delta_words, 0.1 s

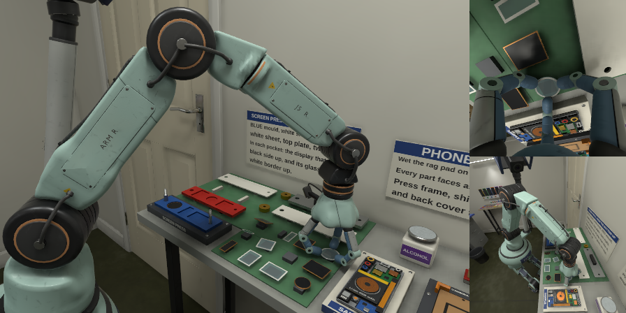R 210 424 555, 0 100 0, 100 0 -7, 34, tips 0 -26 132, 21 12 132, -22 12 132. Base. Camera 422, 0 33 94, 100 0 0

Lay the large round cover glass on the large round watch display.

R left 1 up 4 tipaway 0 close 15t500501499i497499499m504499499
